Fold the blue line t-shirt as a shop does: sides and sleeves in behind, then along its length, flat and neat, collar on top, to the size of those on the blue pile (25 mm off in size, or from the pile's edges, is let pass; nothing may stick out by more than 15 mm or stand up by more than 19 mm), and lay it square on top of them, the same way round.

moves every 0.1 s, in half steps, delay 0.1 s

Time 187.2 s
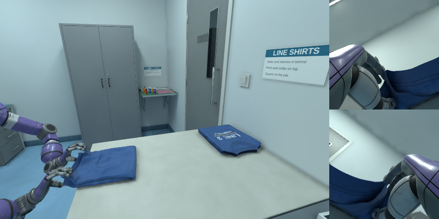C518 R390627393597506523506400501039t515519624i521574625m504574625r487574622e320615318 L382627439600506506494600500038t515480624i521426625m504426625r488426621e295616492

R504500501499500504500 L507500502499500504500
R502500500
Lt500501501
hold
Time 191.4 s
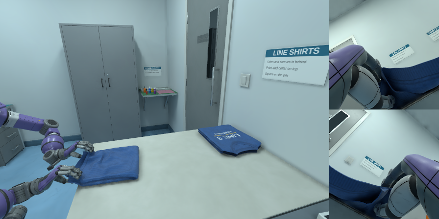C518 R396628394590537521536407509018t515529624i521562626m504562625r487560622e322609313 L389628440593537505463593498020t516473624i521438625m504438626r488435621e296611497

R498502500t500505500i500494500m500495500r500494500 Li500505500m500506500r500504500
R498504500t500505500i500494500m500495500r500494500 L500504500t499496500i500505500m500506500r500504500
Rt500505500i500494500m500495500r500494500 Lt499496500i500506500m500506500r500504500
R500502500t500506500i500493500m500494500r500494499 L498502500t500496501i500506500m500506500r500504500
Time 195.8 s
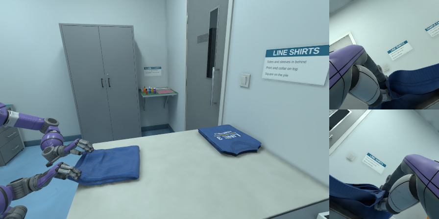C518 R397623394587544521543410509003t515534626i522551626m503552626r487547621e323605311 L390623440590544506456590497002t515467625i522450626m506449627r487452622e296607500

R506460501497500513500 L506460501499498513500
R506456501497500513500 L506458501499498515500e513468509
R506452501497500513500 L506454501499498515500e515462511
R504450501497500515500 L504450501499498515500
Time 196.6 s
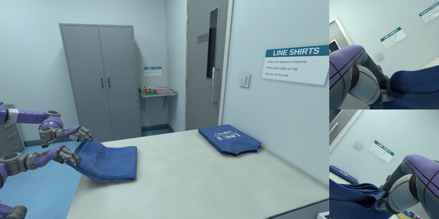C518 R399606394576563519561422513003t515534626i522551626m503552626r487547621e327592308 L392606441578563507438578494002t515467625i521450626m506450627r487452622e301595503

R506434501496502526500e520442505 L504434501498498525500
R504432501496502526500e518442506 L506432499498498525500
R504432501496500526500e517440510 L504432501498498525500
R504432501498500525500e516440515 L504432501498498525500
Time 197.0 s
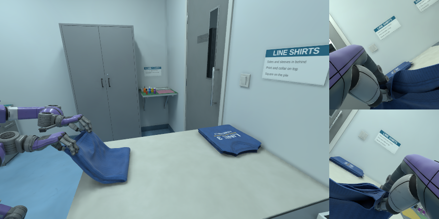C518 R400590394562577516576436515003t515534626i522551626m503552626r487547621e332576310 L393590441563577506423564493002t515467625i521450626m506450627r488452622e307580502

R500436500498500525500 L500436500498498525500
R500434500497500523500 L500434500497498521500i497523488e517440486
R498438499498500519500 L498438499497498519500e515448486
R496438499498502519500 L496440501498498519500e516454482
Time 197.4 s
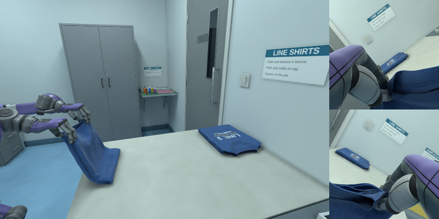C518 R400576394548587514585451516003t515533626i522551626m503552626r487547621e335565313 L393576441550587505414550490002t515467625i521450626m506450627r488452622e311568499

R496442499498502519500 L494442499498498519500e516458480
R496440499498502519500 L496438501498498519500e513452478
R496448499498502517500 L496446499498498519500e511454479
R496450499498502517500 L496452499498498517500
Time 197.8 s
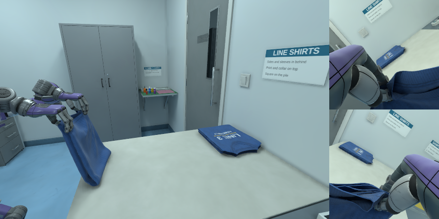C518 R398564394535593513592463515003t515533626i522551626m503552626r487547621e336556317 L391564441537593505408537489002t515467625i521450626m506450627r488452622e314559494

R496456499499500513500 L494456499499498513500
R496458499500500508500 L494460501498498509500
R496462499500500508500 L496462499499500506500
R496464499499502506500 L496464501499500506500
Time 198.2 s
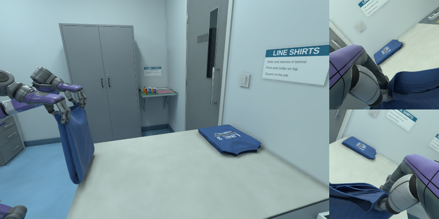C518 R397555393527595512595471515003t515533626i522551626m503551626r487547621e337551321 L390555441528596504405529487002t515467625i521450626m506450627r488452622e316552491

R496468499499502506500 L498468500499498506500
R498470499499500506500 L498468500499498506500
R498474499501500506500 L496474499499500506500
R496476499501500506500 L496476499499500504500
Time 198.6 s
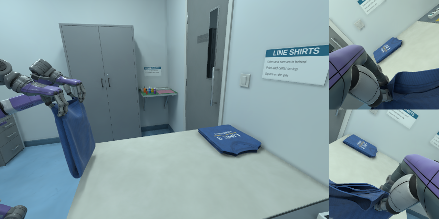C518 R396549393523597512596475515003t515533626i522551626m503551626r487547621e337548324 L389549441524597504404525487002t515467625i521450625m506450626r488452622e316549488

R496480499499500504500 L496480501499498504500
R498482499499502504500 L498482500499498504500
R500490500
hold
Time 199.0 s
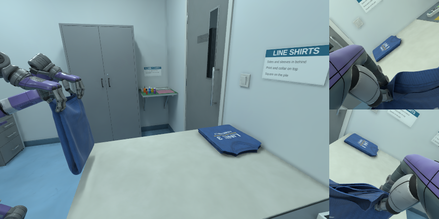C518 R395545393520597512597479514003t515533626i522551626m503551626r487547621e337545326 L388545441521598503403521486002t515467625i521450625m506450626r488452622e317546486

R500500500 L500500500
hold
hold
hold
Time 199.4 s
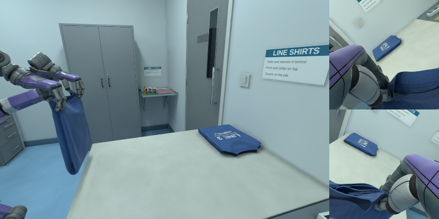C518 R395545393519597511597479514003t515533626i522551626m503551626r487547621e337544326 L388545441521598503403521486002t515467625i521450625m506450626r488452622e317545486

hold
hold
hold
hold
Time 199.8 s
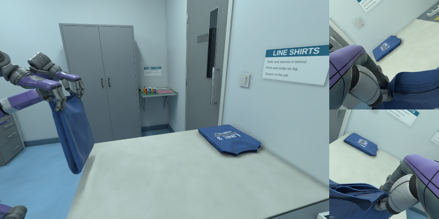C518 R395545393519597511597479514003t515533626i522551626m503551626r487547621e337544326 L388545441521598503403521486002t515467625i521450625m506450626r488452622e317545486

hold
hold
hold
hold
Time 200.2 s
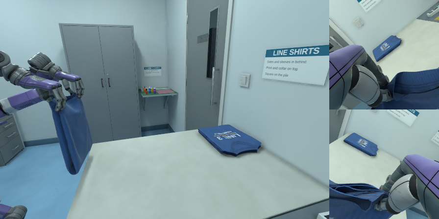C518 R395545393519597511597479514003t515533626i522551626m503551626r487547621e337544326 L388545441521598503403521486002t515467625i521450625m506450626r488452622e317545486

hold
hold
hold
hold
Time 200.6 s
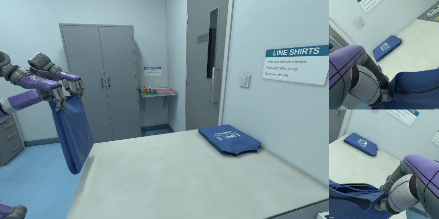C518 R395545393519597511597479514003t515533626i522551626m503551626r487547621e337544326 L388545441521598503403521486002t515467625i521450625m506450626r488452622e317545486

B501501499
B501503498
B501506497
B501508496
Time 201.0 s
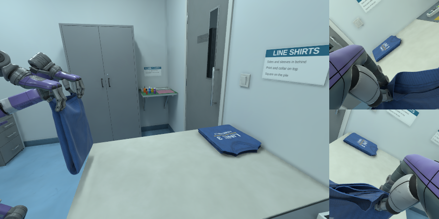C518 R396545393519597511597479513003t515533626i522551626m503551626r487547621e337544326 L389545441521598503403521486002t515467625i521450625m506450626r488452622e317545486

B502510494
B502512493
B503514491
B503516491
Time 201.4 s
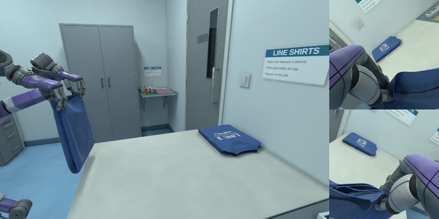C518 R395545395520597511597479512003t515533626i522551626m503551626r487547621e336544329 L389545443521598503403521488002t515467625i521450625m506450626r488452622e319545489

B503517490
B503519489
B504521487
B505523486
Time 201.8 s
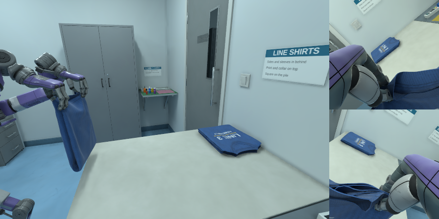C518 R396545398520597511597479508003t515533626i522551626m503551626r487547621e334544333 L391545446521598502403521491002t515467625i521450625m506450626r488452622e322545494

B505524485
B505526485
B505528484
B506530482
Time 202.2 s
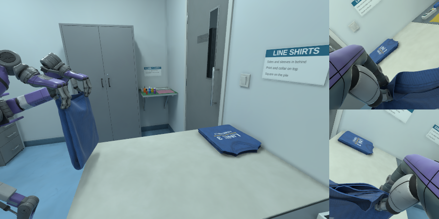C518 R396545401520597510598479504003t515533626i522551626m503551626r487547621e332544340 L394545450521598501402521495002t515467625i521450625m506450626r488452622e327545501

B506531481
B506532481
B506533480
B507535479
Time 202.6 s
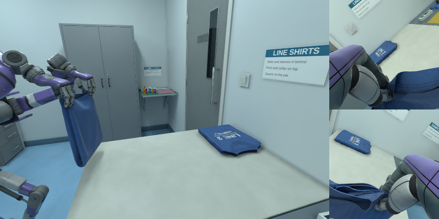C518 R397545407521597508598479498003t515533626i522551626m503551626r487547621e329544350 L398545455521598500402521501002t515467625i521450625m506450626r488452622e335545511

B507536479
B507537478
B508537478
B508538478
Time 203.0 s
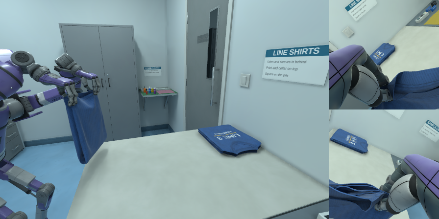C518 R398545413521597507597479492003t515533626i522551626m503551626r487547621e326544360 L402545461521598498403521508002t515467625i521450625m506450626r488452622e343545521

B508539477
B508540475
B508540476
B508541476
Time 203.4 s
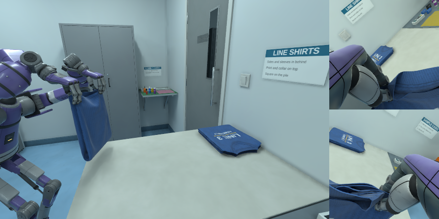C518 R400545419522597505597479485003t515533626i522551626m503551626r487547621e325544372 L407545466521598497403521514002t515467625i521450626m506450626r488452622e352545530

Lt505458479 B508541476
B508540476
B508541475
B508542475
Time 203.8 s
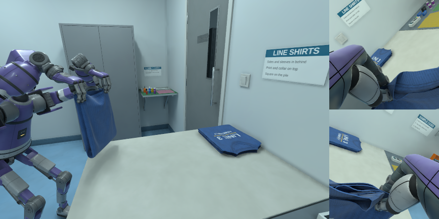C518 R402545424522597504595479478003t515533626i522551626m503551626r487547621e324544383 L413545472521598495405521521002t515467625i521450626m506450626r488452622e363545539

B508542475
B509542475
B509542475
B508540476
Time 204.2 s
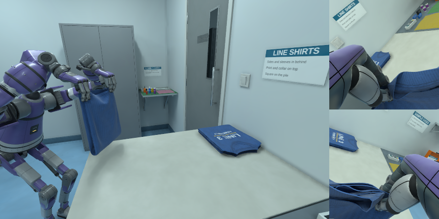C518 R405545430522597502594479472003t515533626i522551626m503551626r487547621e324544392 L419544476520598494406521528002t515467625i521450626m506450626r488452622e372545546

B508540476
B508540476
B507538477
B507538477
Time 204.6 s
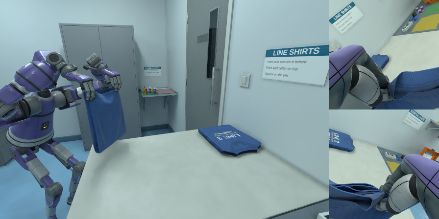C518 R409545436522597501591479464003t514533626i522551626m503551626r487548622e325544406 L426545481520598492409521535002t515467625i521450626m506450626r488452622e386545555

B507537478
B508537479
B507536479
B507534480
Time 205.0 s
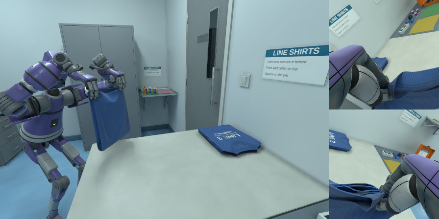C518 R412545441522597499589479459003t514533626i522551626m503551626r487548622e326544416 L432545485519598491411521541002t515467625i521450626m506450626r488452622e397545561

B506533480
B506531481
B506530482
B506529483
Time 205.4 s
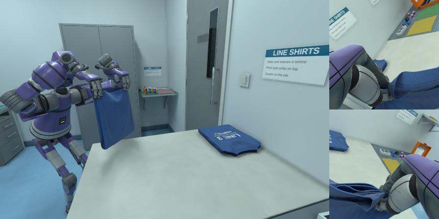C518 R415545445522597498586479454003t514533626i522551626m503551626r487548622e328544425 L437545487519598490414521546002t515467625i521450626m506450626r488452622e407545566

B505527484
B505525485
B504523486
B504522487
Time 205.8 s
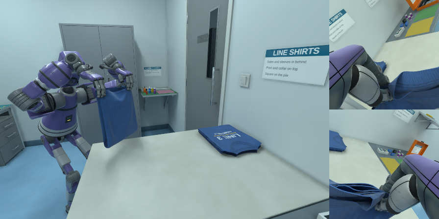C518 R417545448522597497584479450003t514533626i522551626m503551626r487548622e330544432 L442545489518598489416521549002t515467625i521450626m506450626r488452622e415545569

B504521488
B504518489
B503516490
B503515491
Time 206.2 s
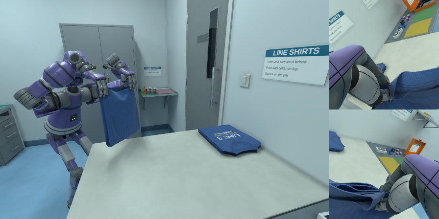C518 R419545450522597496582479447003t514533626i522551626m503551626r487548622e331544437 L445545491518598489417521552002t515467625i521450626m506450626r488452622e421545571

B502513492
B502511493
B501509495
B501507497
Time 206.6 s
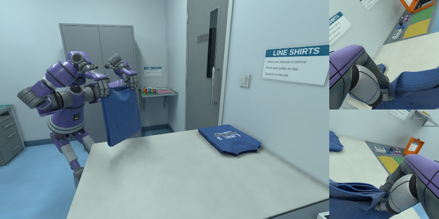C518 R420545451522597496581479445003t514533626i522551626m503551626r487548622e332544440 L447545491518598488419521554001t515467625i521450626m506450626r488452622e424545572

B501504498
hold
B501502499
B505505498
